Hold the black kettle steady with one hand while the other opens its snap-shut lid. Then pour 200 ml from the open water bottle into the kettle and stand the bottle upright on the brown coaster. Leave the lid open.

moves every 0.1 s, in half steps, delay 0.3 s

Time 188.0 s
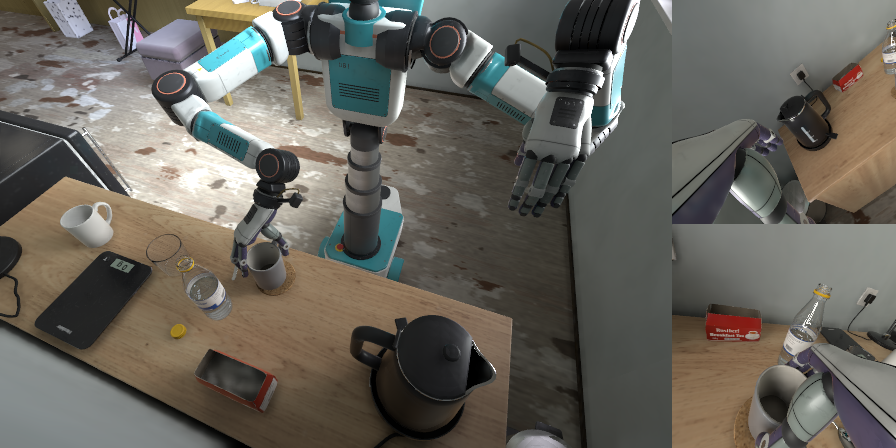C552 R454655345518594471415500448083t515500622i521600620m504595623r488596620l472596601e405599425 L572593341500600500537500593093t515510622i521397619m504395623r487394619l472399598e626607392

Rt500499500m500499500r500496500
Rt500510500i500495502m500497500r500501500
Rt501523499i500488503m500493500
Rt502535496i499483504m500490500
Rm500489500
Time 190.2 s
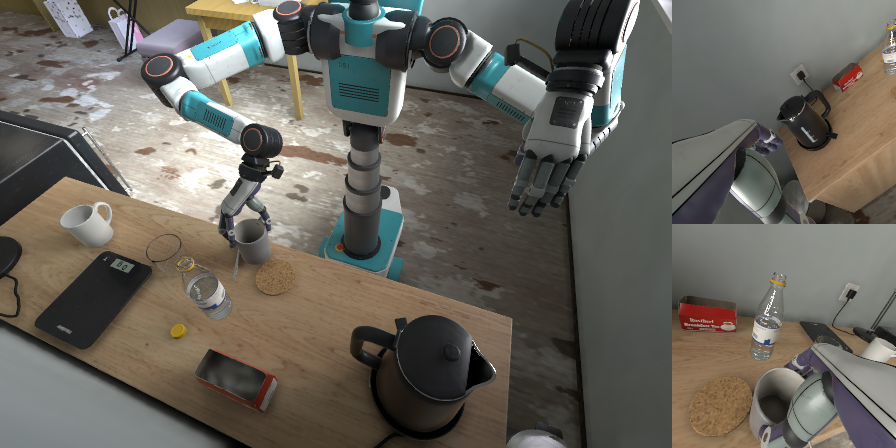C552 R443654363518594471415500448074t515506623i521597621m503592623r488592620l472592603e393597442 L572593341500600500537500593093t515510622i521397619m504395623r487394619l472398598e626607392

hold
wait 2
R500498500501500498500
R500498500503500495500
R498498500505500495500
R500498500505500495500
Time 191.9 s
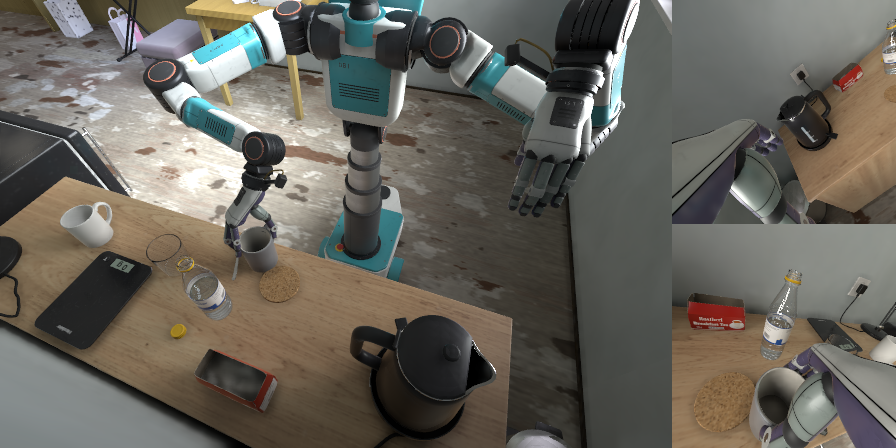C552 R448654356522594474415505448074t514506623i521597621m504593623r488592620l472592603e398598435 L572593341500600500537500593093t515510622i521397619m504395623r487394619l472399598e626607392

R503500497
R499502502
R497504505
R499506502
R499506502t503533494i499490502
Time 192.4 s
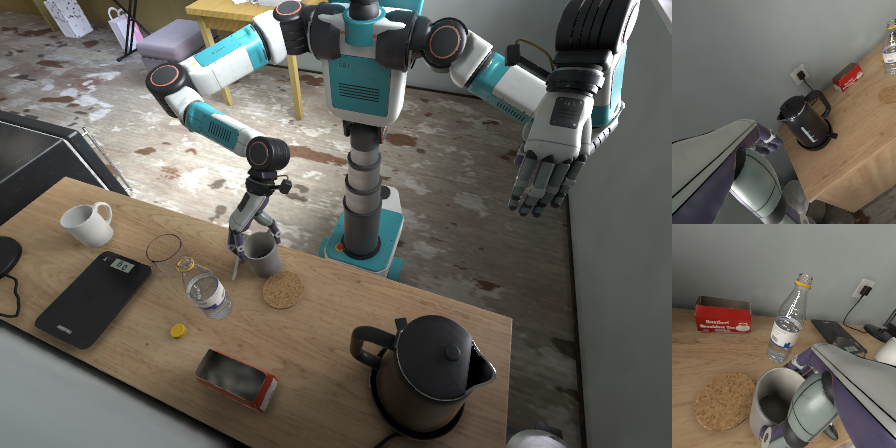C552 R450654354522594474415505448074t514506623i521597621m504593623r488592620l472592603e399598432 L572593341500600500537500593093t515510622i521397619m504395623r487394619l472398598e626607392

hold
hold
hold
Lm500501500
Li498500500m500512501r500507502l500501501
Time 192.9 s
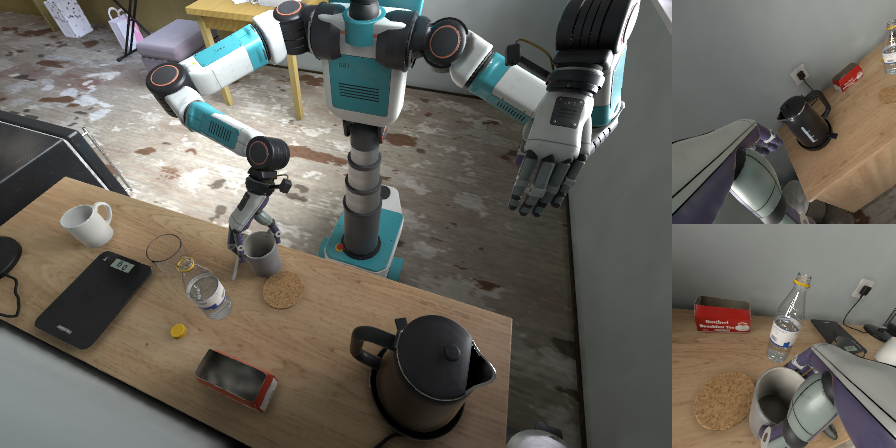C552 R450654354521594473415505448074t515506623i521597621m504592623r488592620l472592603e399599433 L572593342500600500537500593093t515510622i521397619m504395623r487394619l472398598e626607392

Li496500500m500542493r500531502l501516506
Li495500500m501555481r502561485l505545503
Lm502552469r503564461l508561485
Lr502544457l508550470
Li499500500r501517470l506527472
Lm501506492r501502491l503509483
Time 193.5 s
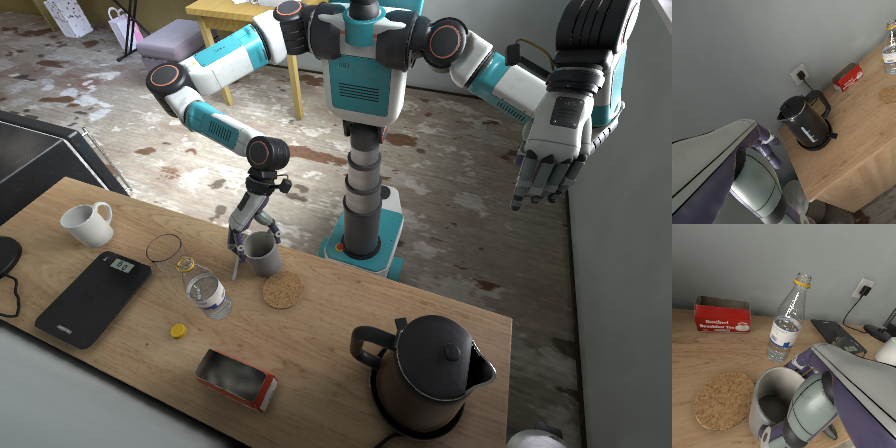C552 R450654354521594473415505448074t516506623i521597621m504592623r488592620l472592603e399599433 L572593342500600500537500593072t515510622i517397619m505449608r490451609l476439603e626607392

Lm500503493r501501497l502502496
R498506500t501517499i500495501m500493500 Ll502501498
Rt500501500i501500500m501500500 Ll502501497
Rt500499500i500501500m500501500r500501500l500501500
Rm500501500 Lr500500499
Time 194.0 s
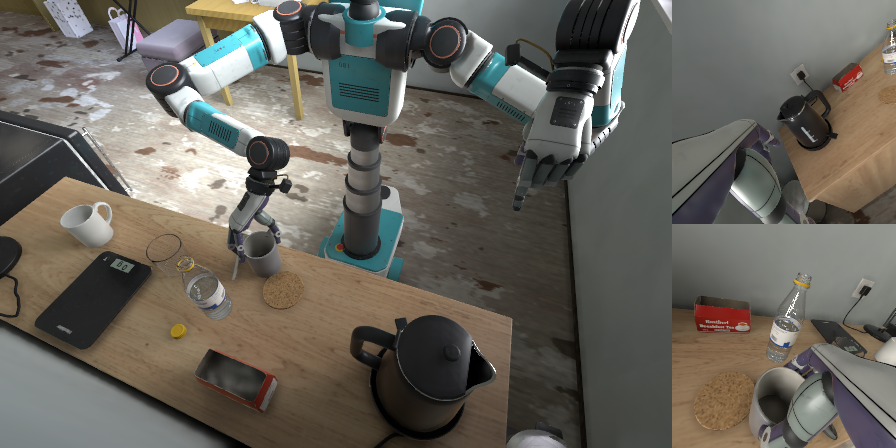C552 R450654354521594473415505448074t516506623i521597621m504592623r488592620l472592603e399599433 L572593342500600500537500593065t515510622i516397619m506463588r491468579l480467575e626607392

Rt500501500i499501500m499501500r500502500l500502499 Ll501500498
Rt500501500i500501500m500502500r500502500
Rt500497500i500505498m500505500r500505500l500504498
Rt499491500i500506498m500506500r500506500l500505498 Ll501500499
Rt499490500i500504499r500506500
Rt499494500
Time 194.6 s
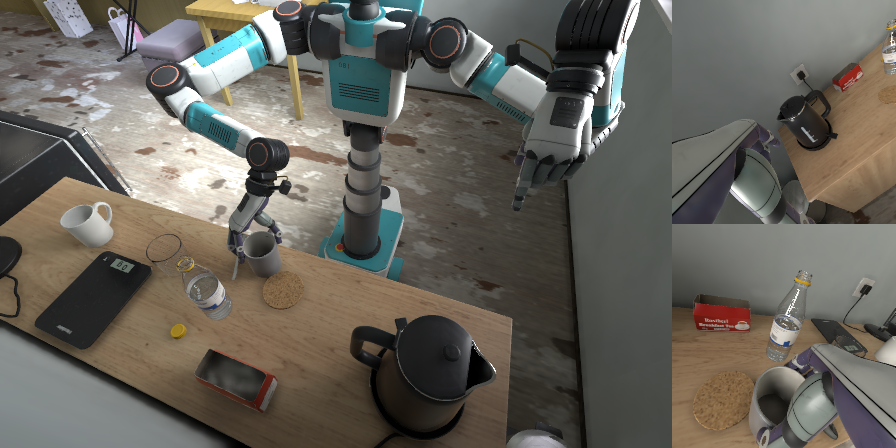C552 R450655354522594474415505448079t516502622i521599620m504594623r488594620l472593603e399599433 L572593341500600500537500593065t515510622i516397619m506463587r491469578l481468571e626607392

R500494502t500496499m500504500r500504500l500503498
R497484505t500497499m500506500r500502501l500504498
R494468508m500505500
R492450508500498498500t500498500r500503500
R502448491494494493500t500505500i500496501m500495500r500498499l500497502 L497500497t500496500i500503501
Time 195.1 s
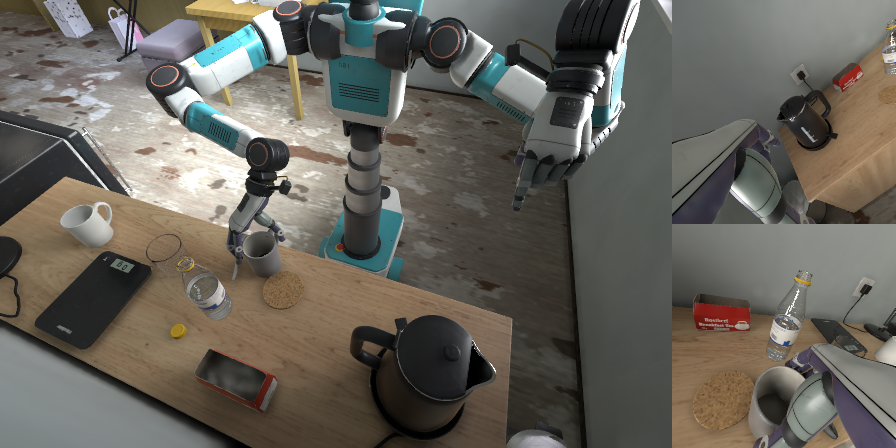C552 R450655354522594474415505448093t515493622i521604619m504601623r487602620l472599600e399598433 L572593341500600500537500593065t515510622i516397619m506463587r491469578l481468571e626607392

R523462461486486485500t500509500i500493502m500491500r500494499l500494503 L493502487t500493500i499506502e504488499
R538482437481482480500t500512500i500491503m500489500r500490499l500491504e508502490 L482504471t500490500i499509503e510470499
R543492425480480478500t500511500i500492502m500489500r500490499l500492504 L472506454t500489500i499510503e506458492
R546498422478478479500t500511500i500494502m500489500r500490500 L461508436t500489500i500510502e484474471
R548502422478478477500t500511500i500493501m500489500r500490500l500496502 L453514419t500489500i500511502
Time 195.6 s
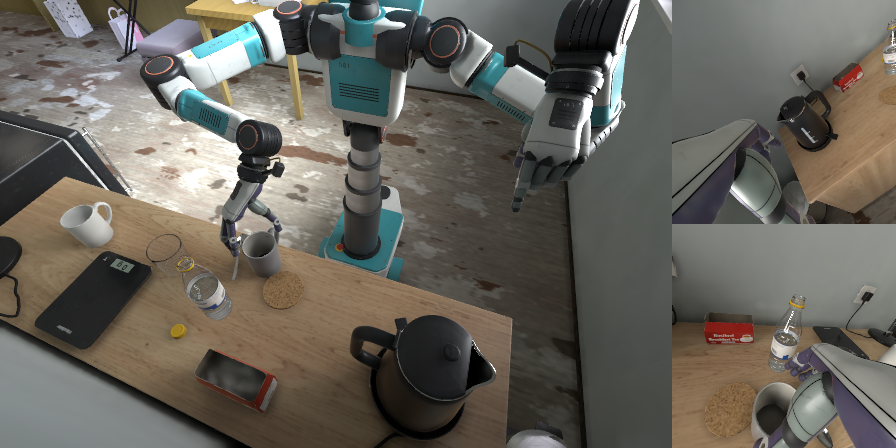C552 R452644349531590469419508441087t515497622i521599620m504599623r488599620l472597601e398595434 L570594339501600500537500593058t515505622i515401620m506463587r491469578l481468571e627604391

R550502421478478477500t500509500i500492501m500494500r500495500l500494502 L444514409t500490500i500511501
R553502423478478477500i500491501m500495500r500495500l500496501 L441514408t500492500i500506501
R556502426476478477500t500498500i500492500m500497499r500495500l500496501 L444514409498502499500t500494500i500504500
R560504427476480477500t500498500m500497500r500496500 L444516409t500503500i500505500
R564508428478480477500t500499500l500501500 L443516407t501494499i501516499m501501497r500501497l501500498
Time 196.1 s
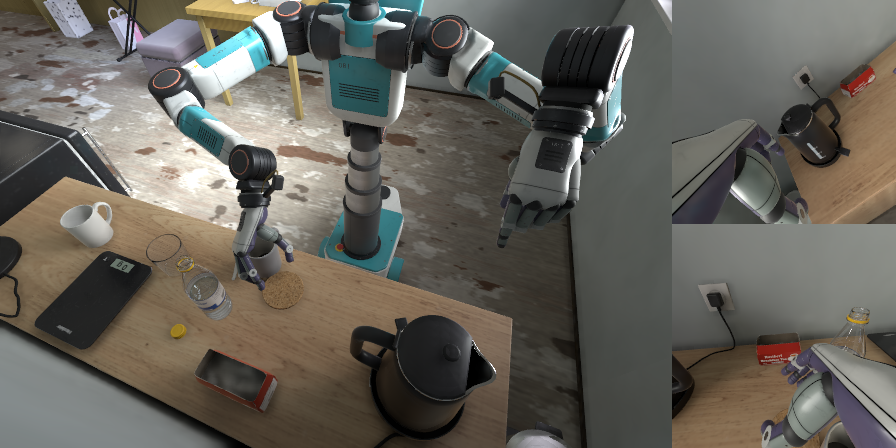C552 R466643327556574462435510424059t515512622i521587623m504584623r488586619l472588605e404602427 L558597319500600501537499593034t515489622i515417623m506464587r491469578l481468571e613603377

R567508429478478479500t500502500 L444516409t500504500i500501500m501500500r499500500l501500500
R564508436479480481500i500498500m500499500l501499500 L448514416t500499500r499500500
R557508448483484482500t500502500i500500501l501496501 L455510429t499500500r500500501
R544508462488488485500 L466508447t500498500
R529502474492494492500i500501500 L477504467
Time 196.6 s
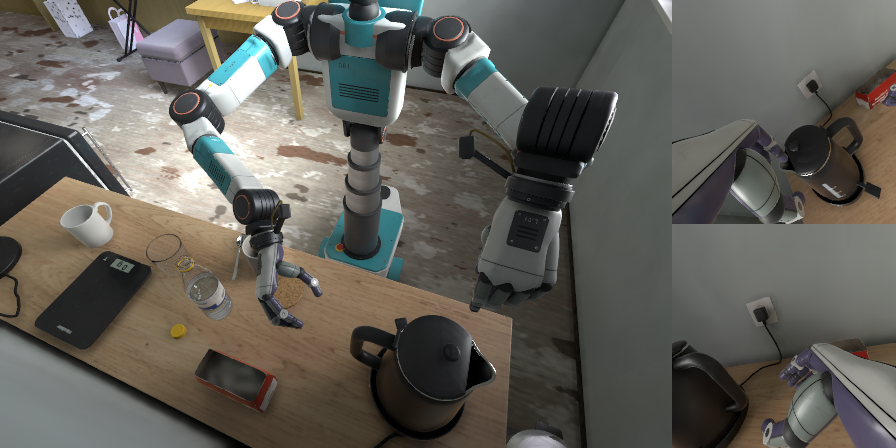C552 R484643307577552463454504411053t515512622i521581623m504581623r488582619l472587605e418610415 L543601293501600501538499593026t515486622i516426623m507464586r491469577l482468570e592602364

R515500486495496495500 L490502484
Rm500501500 L497500495
hold
hold
hold
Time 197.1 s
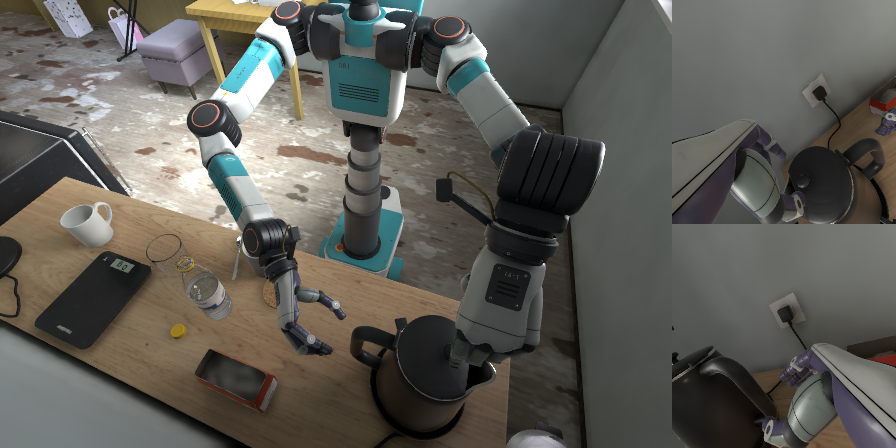C552 R493644299585540465462500407052t515514622i521581623m504581623r488582619l473583606e426610410 L536603282501600500538500593028t515485622i515421623m507464587r491469578l482468570e584599361

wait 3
L500498502
hold
hold
R508502498t500501500i500498500m500498500r500498500l500501500 L500506500t500498500i500502500
R515506494t500505500i500495500m500495500r500495500l500498501 L500518500t500499500
R527512491 L502530501t500491499i500510500m500501499r500500498l501500499
R534516489500502500500l500496501 L502536501t499500500i500501500m499500500r500500499l500500501
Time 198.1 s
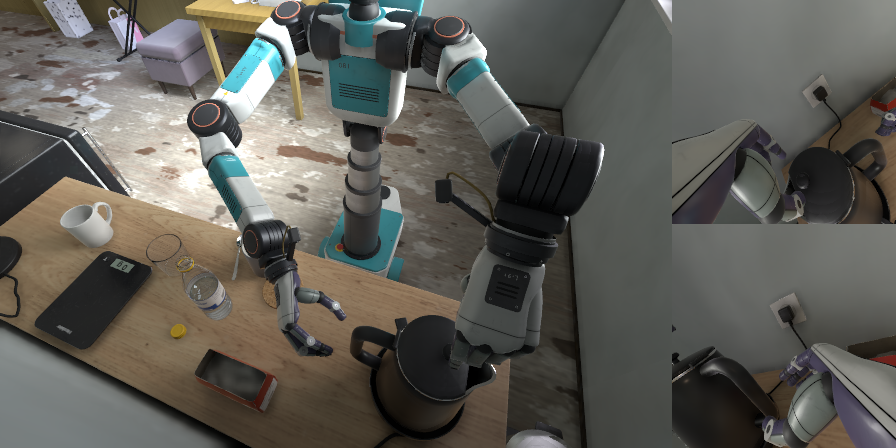C552 R494644299585540465462500407052t515514622i521581623m504581623r488582619l473583606e426610410 L536603282501600500538500593028t515485622i515421623m507464587r491469578l482468570e584600361

R538518486l500497501 L500540502t500498500i500501500
R536516487r500499500 L500540502
R528512489t500502499i500497500m500498500 L502532500l501499500
R517506494t500499500i499500500m500499500 L502520500500502500500
R508502498t500499500 L500508502
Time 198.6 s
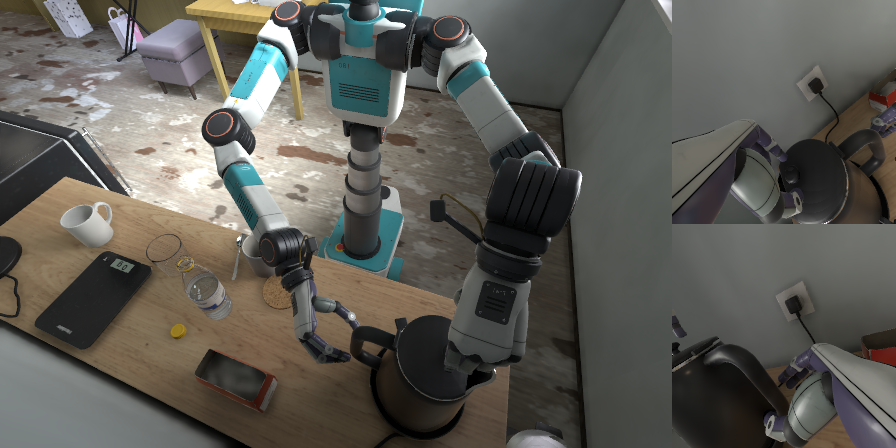C552 R502649296584540465461500408042t515519622i521576623m504577623r488577619l473579607e435615406 L537614282501600500538500593022t515481622i516425623m506464587r491469578l481468571e587606363

Rt500499500i500502500m500501500
hold
Rt500501500i501498500m500498500r500498500l500499500 Lt500499500i500502500
Rt500505500i500495500m500495500r500495500l500495501 Lt500495500i500505500
Rr500495500
Ri500496500m500495500r500495500l500494501 Li500506500
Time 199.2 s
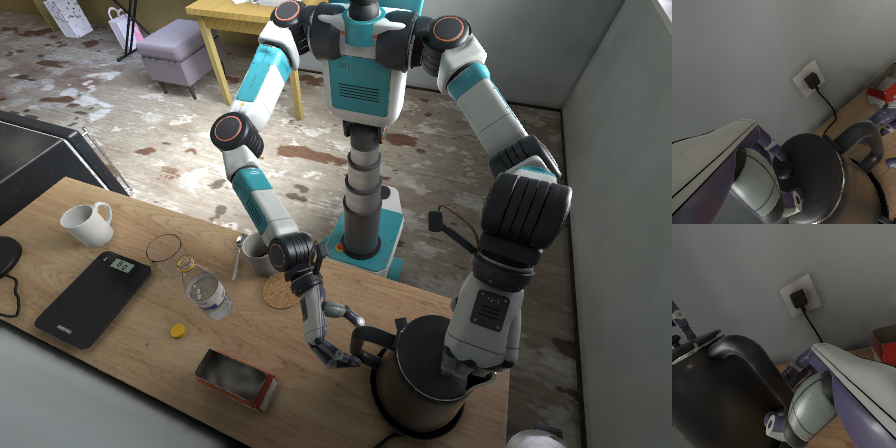C552 R505650295584541465461500408042t515519622i521576623m504576623r488576619l473578607e438616406 L537616282501600500538500592022t515481622i516425623m506464587r491469578l482468570e587607364

Rt500504500i500496500m500495500r500495500l500495500 Lt500496500i500506500
Ri500496500m500495500r500495500l500497500 Lt500496500i500506499
Rt500504500i500495500m500495500r500495500l500498500 Lt500496500i500501500
Rt500504500i500495500m499500500r500495500l500496500 Lt500496500
Rt500504500i500495500r500495500l500495500 Lt500496500i500499500
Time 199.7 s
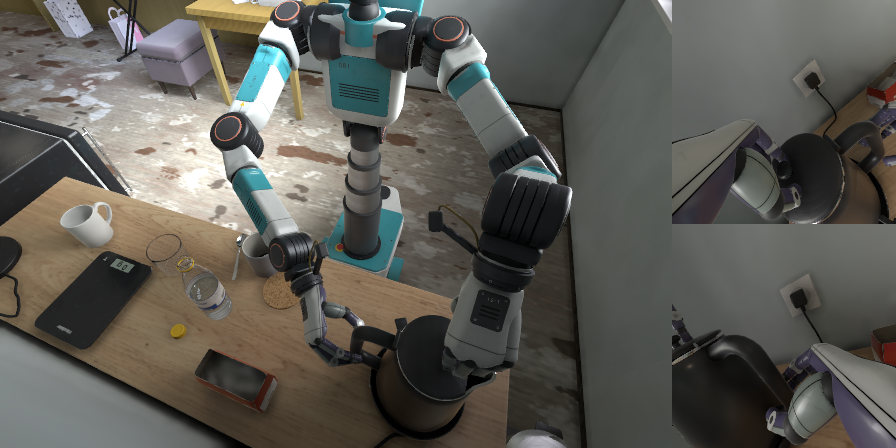C552 R505650295584540465461500408028t515525622i521569623m504568623r488568619l472570608e438616406 L537617282501600500538500592012t515475622i516432623m506464587r491469578l482468570e587607364

Rt500504500i500495499m500501499r500499500 Lt500495500
Rt499504500i500500499l500496500 Lt500495500
Rt499504500i500501500l500495500 Lt500495500
Rt500504500l500495500 L500500500t500495500
Rt500500499i500503500m500501500r500499500l500496500 Lt500495500
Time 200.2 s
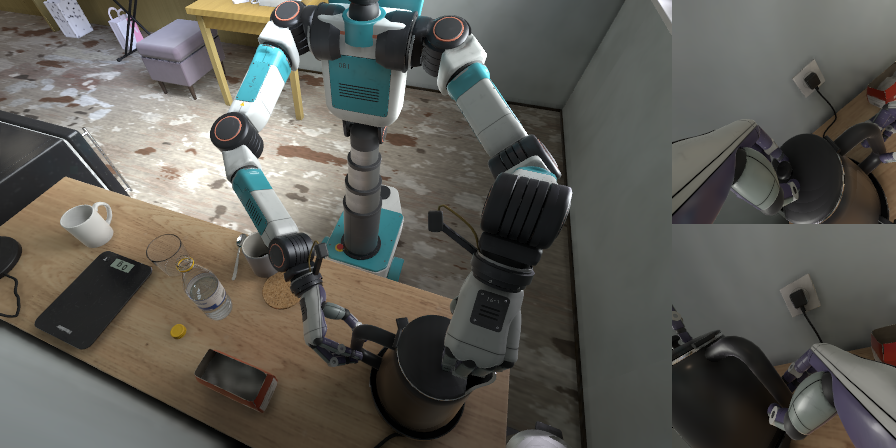C552 R505650295584540465461500408020t515530622i521564623m504568623r488564620l472565608e438616406 L537616282501600500538500592007t515469622i515431623m506464587r491469578l482468570e587607364

Rt501511496i500496499m500497499r500498499l500503500
Rt503523490i499489497m500494498r500496499 Lt500495500
Rt504531485i499484495m500491497r500495499 Lt500494498i500508499
Rt504528486 Lt501482492i502521495m501501496r500501497l501501498
Ri500486496r501494498 Lt503472485i505532490m501502496r500501496l501501496
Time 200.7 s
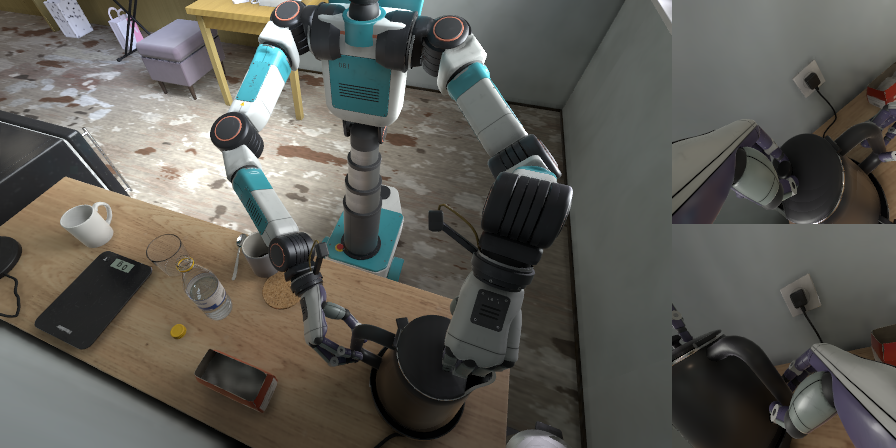C552 R505650295584541465461500408016t515534621i521564622m504567622r487565619l472563608e438616406 L537616282501600500538500592003t516465623i515431623m506464587r491469578l482468570e587607364

Lt504469483i506534488m501502496r500501496l502501496
Lm500502496r500501496l502500496
Lm500502496r500501496l502500496
Lm500501496r500501496l501501496
Lt503471484m500501496r500501496l501501496
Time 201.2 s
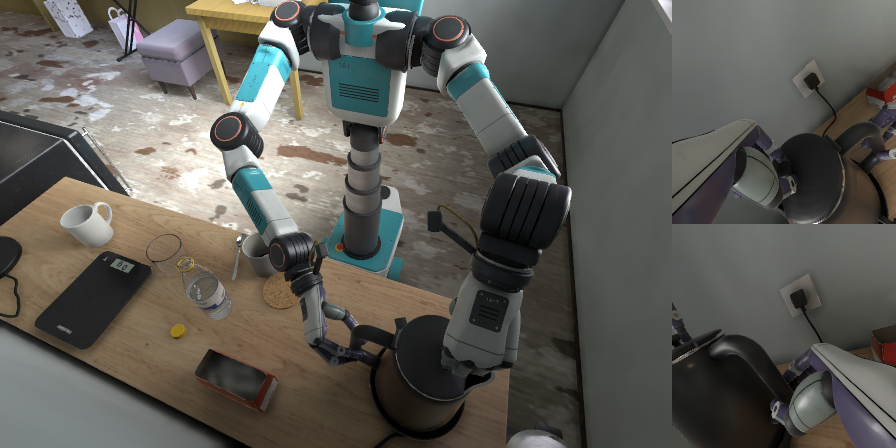C552 R505650295584541465461500408014t515536621i521563622m504566622r488565619l472565608e438616406 L536616282501600500539499592000t516463622i515434623m507466582r492470574l483469566e587607364

Lm500501496r500501496l500501496
Lm500501496r500501496
Lm500501496r500501496l500500498
Lm500501496r500500496l501499498
R502496501
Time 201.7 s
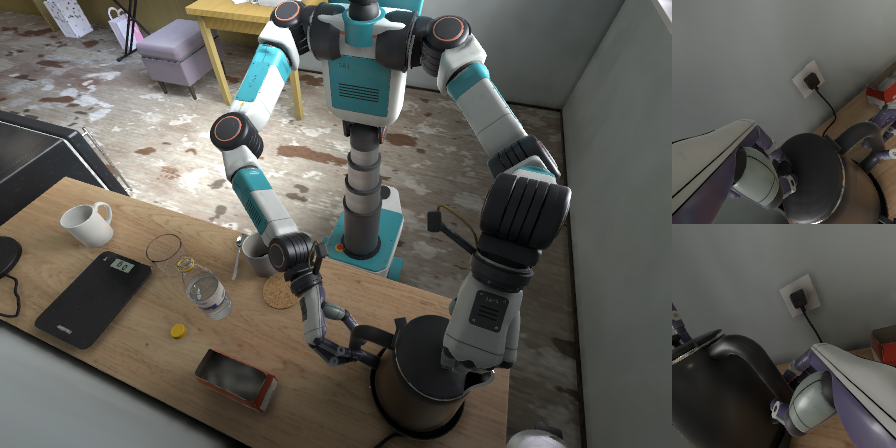C552 R505650295584541465461500408014t515536621i521563622m504566622r488565619l472565608e438616406 L536616282501600500539499592000t516463621i516434623m507468575r492472568l483470559e587607364

Lm500500497r500500497
hold
hold
R500498500 L504496501498500499500
R500500502 L506494499497500497500
R499502502 L506490499497498495500
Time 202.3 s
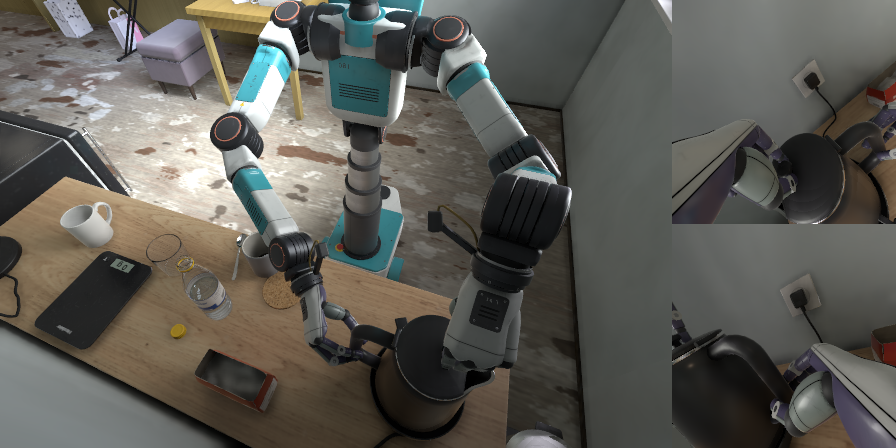C552 R505650295584541465461500408014t515536621i521563622m504566622r488565619l472565608e438616406 L537616282501600500538500592000t516463621i516434623m507468571r492472565l484469557e587607364

R494504501 L502484501496498493500
R492506502 L500480502496500493500
R493506504 L500476502496500493500
L500474500495500495500
R491506504t502527486r500495499 L500474500495500497500
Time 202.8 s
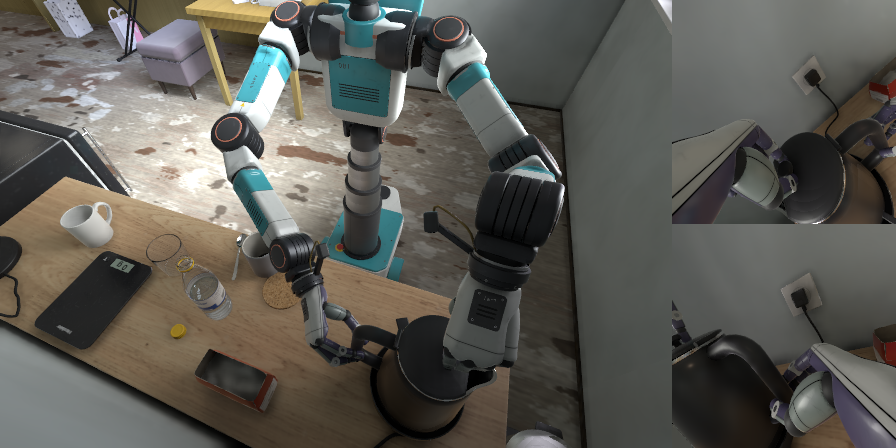C552 R505650295585540465462500408014t516536621i522563622m504566622r488565619l472565608e438616406 L537616282507600498538499592000t517464622i516435623m507468571r492472565l484469557e587606364

L502482501
R490508501
hold
hold
hold
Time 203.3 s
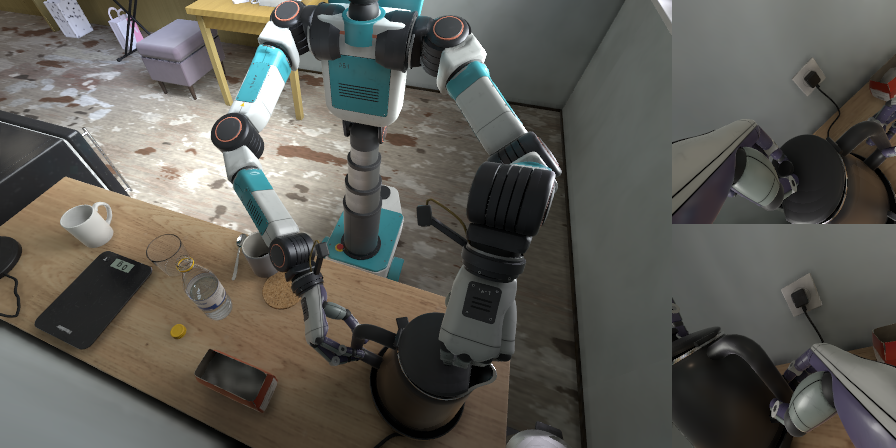C552 R505650295585540465462500408014t516536621i522563622m504566622r487565619l472565608e438616406 L536614283510599497539499592000t517464622i516435623m507468571r492472565l484469557e586605363

R492506500 L502488500497498497500
R494504500 L496482501496498493500
R494502501 L487476505495500487500
L478470510492500484500
R496500501 L470468512491500480500
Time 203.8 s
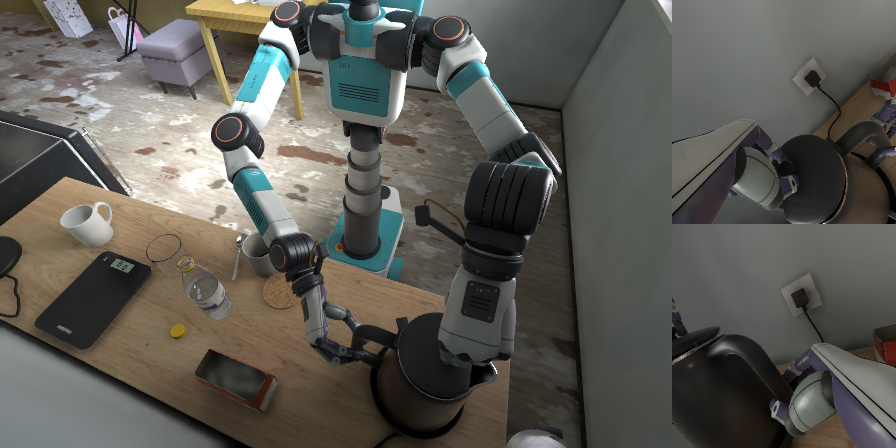C552 R505650295585540465462500408014t516536621i522563622m504566622r487565619l472565608e438616406 L536613283513599495538499592000t517464622i516435623m507468571r492472565l484469557e585604363

L464468513490500476500
R498498500 L461470516489500474500
R500496500t501527487r501494498 L461474516490500476500
L459480517490502476500
L459484519490502476500
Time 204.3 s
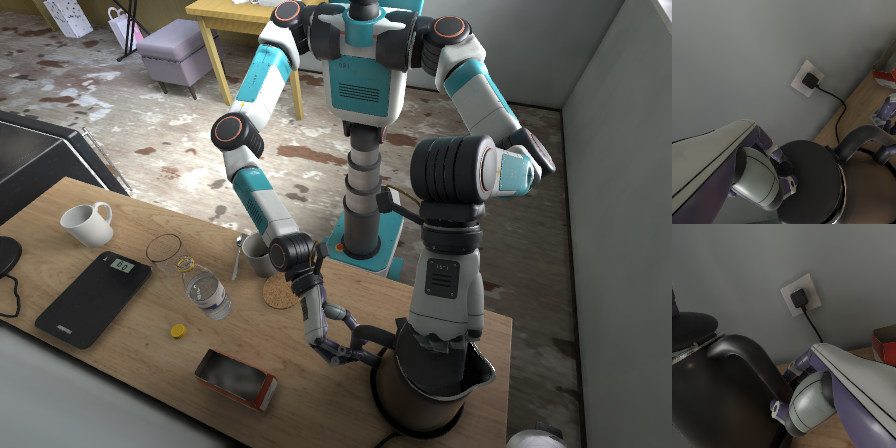C552 R505650295584541465461500408014t516536621i521563622m504566622r487565619l472565608e438616406 L529605285534593487537499593000t515464622i516435623m507468571r492472565l484469557e577599360

L463490518490502478500
L469494514494500483500
L478494512495500489500
L486494510496502493500
L493494506
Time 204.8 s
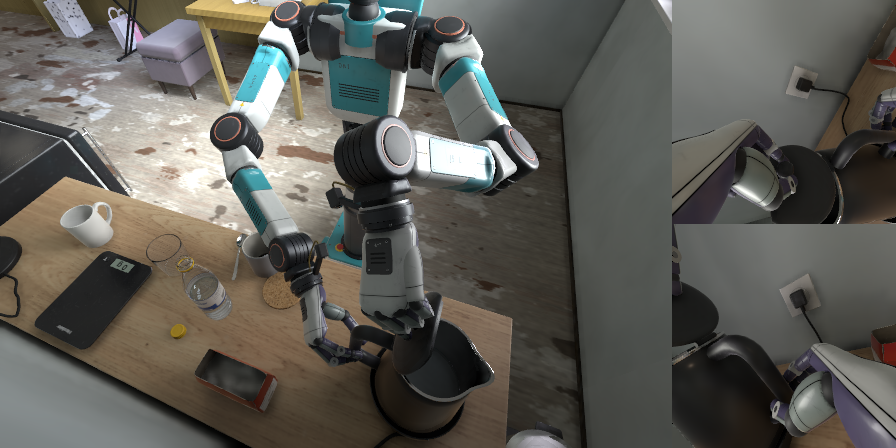C552 R505650295584541465461500408014t515536621i521563622m504566622r488565619l472565608e438616406 L520603289553582480537499593000t515464622i516435623m507468571r492472565l484469557e568596358

L497494503500500500500
L499492502
hold
Rt502521490i499490497m501495498r500496499l500501500 L499494504t503477489i504525492m500500499
Rt500507497i500497499m500498499r500499500l501500500 Lt501492497i501508498r500500499
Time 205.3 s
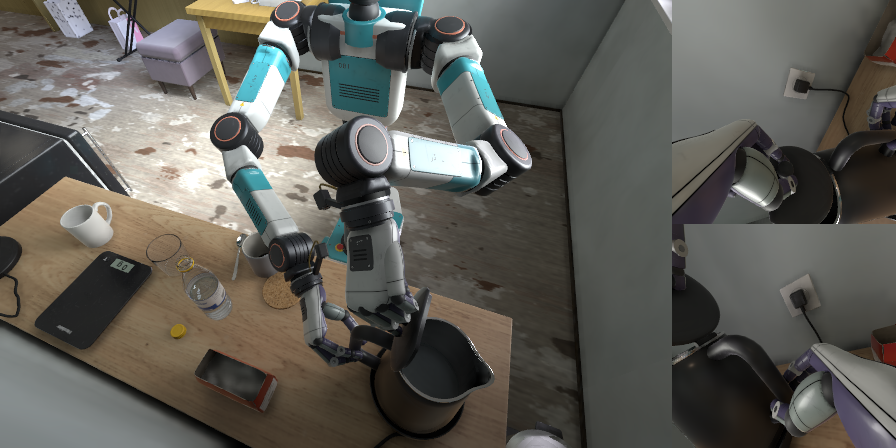C552 R505650294584541465461500408014t515536621i521563622m504566622r488565619l472565608e438616406 L518603289556580479538498593000t515464622i516435623m507468571r492472565l484469557e566596358

Rt500499500i500501500m500501500r500501500l500501500 Lt500501500i499500500m500500501r500500499
Li499500500m500500501r499500500
Ri500501500m500501500r500501500l500501500 Lt499501500i499500500r499500500
Rt500499500i500501500m500501500r500501500l500502500 Li501500500r500500499
R500498502t500498500i500503500m500503500r500503500l500504500 Lt499502500i500498500r500500499
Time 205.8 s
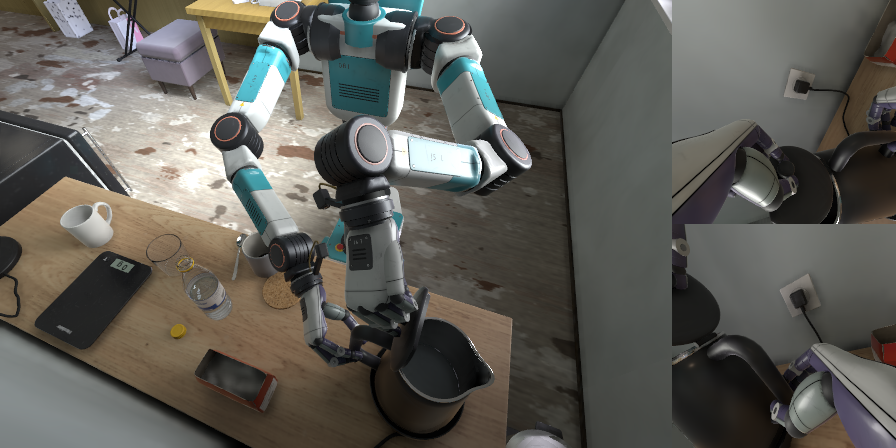C552 R505650295584541465461500408017t515533621i521564622m504567622r487566619l472565608e438616406 L518602290556580478538499593001t515466622i515433623m507468571r492472565l484469557e566596358

Rt500492500i500507500m500506500r500506500l500507500 Lt499508499i500493500m500499503r500500503l500501503
Rt500491501i500507501m500505501l500507499 Lt499513499i499491499m500500507r500499506l499500505
Rr500503500l500506499 Lt500510500i500494500m500498510l499499510
Ri500501501m500500501l500503500 Lt501504500i500498499m500499505l499499507
Ri500499500l500501500 Li500501500m500499503r499499504l500500504
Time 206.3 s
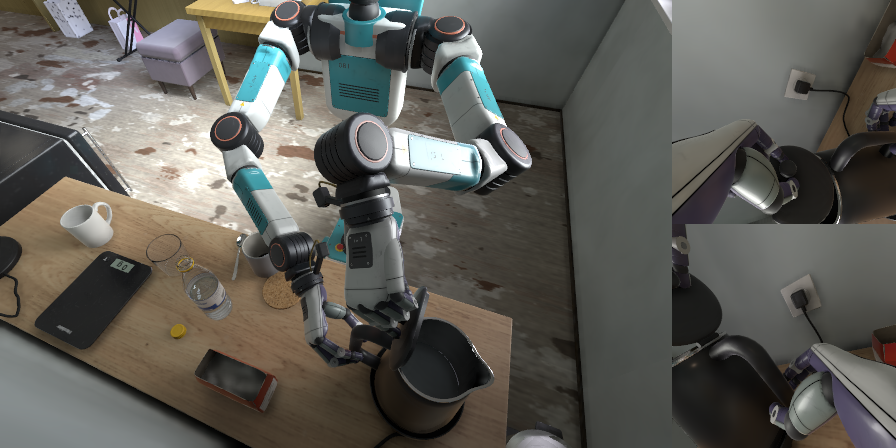C552 R505649295584540465461500408029t515527621i521570622m504572622r487571619l472572608e438616406 L518602290556580478538499593011t515473622i515427623m507467574r492472568l483470559e566596358

Lt500499500m499499503l500499502
Rm500499500 Lr499499503l500499502
Lm500499503r500499503l500499502
Lm500499503r500499503l500499502
Lm500499503l500499502
Li499500500m500499503l500500503
Lm500499502
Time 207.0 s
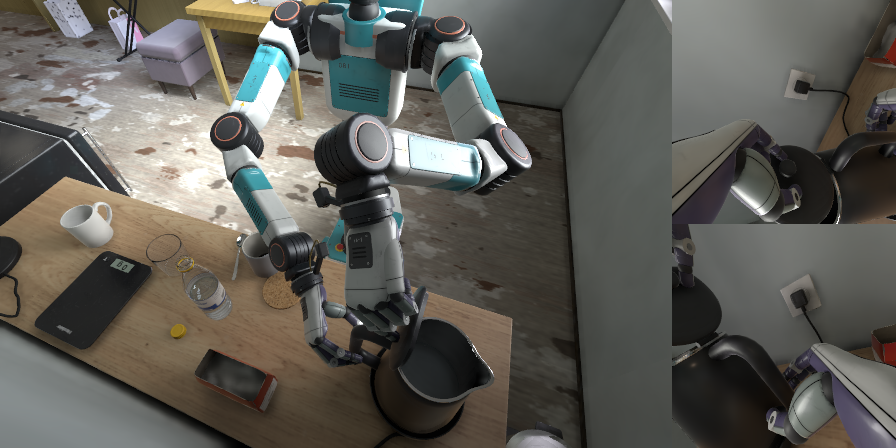C552 R505650295584540465461500408032t515524622i521571623m504571623r487572619l472574608e438616406 L518602290556580478538499593017t515477622i515425623m506465584r491469577l482468568e566596358

Lm500499502l500500501
Ll500500501
Li500501500
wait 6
R499498502t500498500i500502500m500501500r500501500l500501500 Lt500503500i500496500
R493496504t500495500i500505500m500505500r500504500l500504499 L495492503
R482490509 L485484506
R465482515 L472470511e479476497
R451474525t501500500m500501500l501500500 L459464519500500502500i500501500
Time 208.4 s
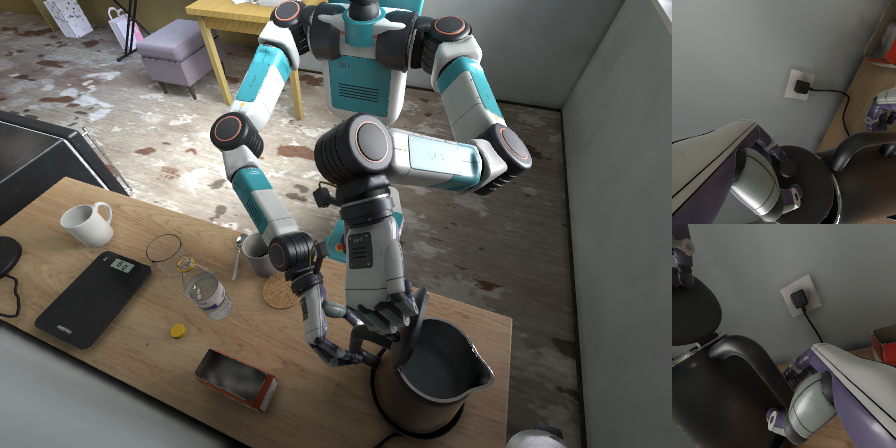C552 R505649295584540465461500408034t515523622i521572623m504572623r487573619l472575608e437616406 L518602290556580478538499593019t515478622i515424623m506464587r491469578l481468570e566596358

R447470536t501497500i500503500m500503500r500503500l500503499e434484533 L446476522505500511500i500502500
R446466547t500493500i500506500m500506500r500507500l500506499e430486541 L436498524510500522500
R447462561500502502500t500490500i500510500m500509500r500510500l500509498e425490552 L434518525511500528500i500502500
R446458572t500489500i500511500m500511500r500511500l500510497e423490561 L434530525512500532500
R443456576t500491500i500509500r500509500e424484567 L434534525513500534500
